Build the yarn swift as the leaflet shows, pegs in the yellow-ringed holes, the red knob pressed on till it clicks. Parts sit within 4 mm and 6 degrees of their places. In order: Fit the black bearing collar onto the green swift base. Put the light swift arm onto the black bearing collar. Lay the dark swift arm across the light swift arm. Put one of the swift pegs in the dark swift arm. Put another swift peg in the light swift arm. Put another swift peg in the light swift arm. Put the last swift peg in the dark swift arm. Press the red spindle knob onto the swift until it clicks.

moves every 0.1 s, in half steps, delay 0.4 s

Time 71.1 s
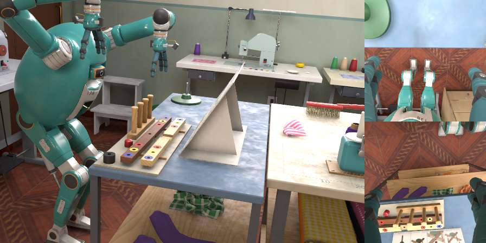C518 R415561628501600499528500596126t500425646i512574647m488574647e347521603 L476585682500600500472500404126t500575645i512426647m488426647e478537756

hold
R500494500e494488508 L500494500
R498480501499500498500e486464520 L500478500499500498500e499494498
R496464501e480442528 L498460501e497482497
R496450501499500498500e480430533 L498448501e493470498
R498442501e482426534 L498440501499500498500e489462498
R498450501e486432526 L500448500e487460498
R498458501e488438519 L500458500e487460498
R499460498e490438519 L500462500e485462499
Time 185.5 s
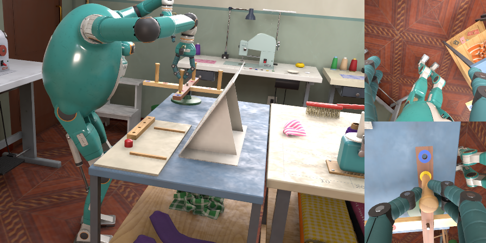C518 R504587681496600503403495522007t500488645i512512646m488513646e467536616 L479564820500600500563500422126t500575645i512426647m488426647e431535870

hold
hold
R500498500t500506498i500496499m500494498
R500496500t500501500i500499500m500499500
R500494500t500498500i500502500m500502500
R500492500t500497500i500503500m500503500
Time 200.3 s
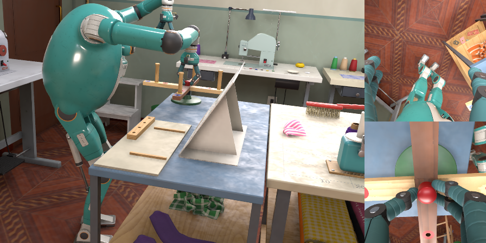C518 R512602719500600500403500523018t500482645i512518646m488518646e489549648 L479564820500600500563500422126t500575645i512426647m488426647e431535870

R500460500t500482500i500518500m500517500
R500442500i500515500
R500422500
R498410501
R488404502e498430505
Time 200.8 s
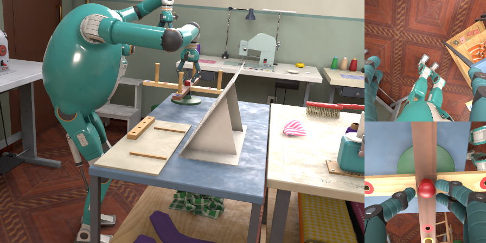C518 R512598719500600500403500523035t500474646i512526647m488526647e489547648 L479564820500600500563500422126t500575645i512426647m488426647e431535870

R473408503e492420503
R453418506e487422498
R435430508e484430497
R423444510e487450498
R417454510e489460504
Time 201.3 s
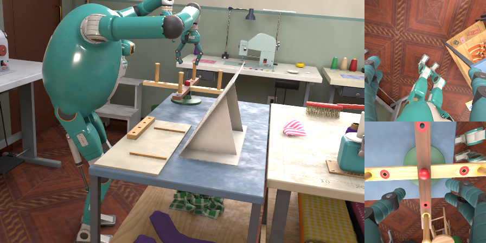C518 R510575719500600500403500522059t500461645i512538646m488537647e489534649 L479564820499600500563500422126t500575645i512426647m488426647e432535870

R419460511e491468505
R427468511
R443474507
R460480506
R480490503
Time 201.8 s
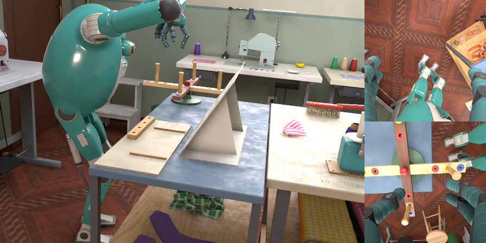C518 R490558721501600500403501522059t500461645i512538646m488538647e485517649 L479564820500600500563500422126t500575645i512426647m488426647e432535870

hold
R500500500
hold
hold
hold
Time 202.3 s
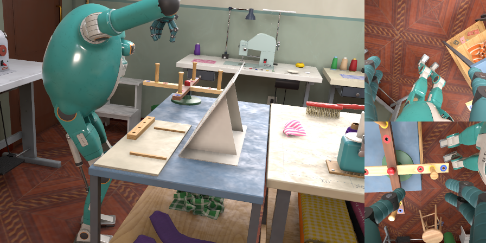C518 R479553723500600500403500522059t500461645i512538646m488538647e484512651 L479564820499600500563500422126t500575645i512426647m488426647e432535870

hold
hold
hold
hold
hold
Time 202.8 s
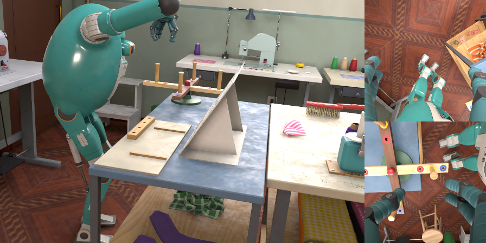C518 R479553723500600500403500522059t500461645i512538646m488538647e484512651 L479564820500600500563500422126t500575645i512426647m488426647e432535870

hold
hold
hold
hold
hold
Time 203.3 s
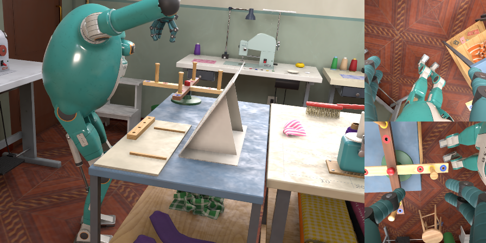C518 R479553723500600500403500522059t500461645i512538646m488538647e484512651 L479564820500600500563500422126t500575645i512426647m488426647e432535870

done
